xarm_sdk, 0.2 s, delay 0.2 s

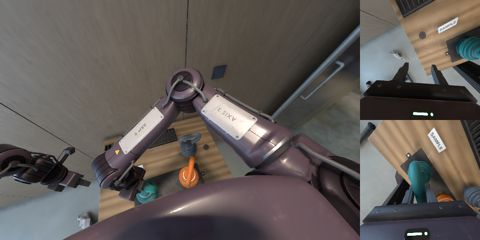R 264 124 205, -1 -1 -100, 84 -54 0, 28. L 359 367 227, 0 0 -100, -50 -86 0, 60. Base. Camera 126 -19 819, 57 -19 -80, -31 -95 0
right.set_servo_cartesian([264.3, 123.9, 204.5, -179.9, 0.4, 57.2])
right.set_gripper_position(213)
left.set_servo_cartesian([358.8, 367.4, 227.1, 179.9, 0.1, -30.2])
left.set_gripper_position(461)
base.move(0.0, 0.0, 0.0)

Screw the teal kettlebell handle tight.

right.set_servo_cartesian([263.3, 124.6, 204.7, -179.7, 0.1, 51.8])
right.set_gripper_position(0)
left.set_servo_cartesian([358.3, 367.5, 227.2, 179.9, 0.0, -30.2])
base.move(0.1, -0.1, 0.0)
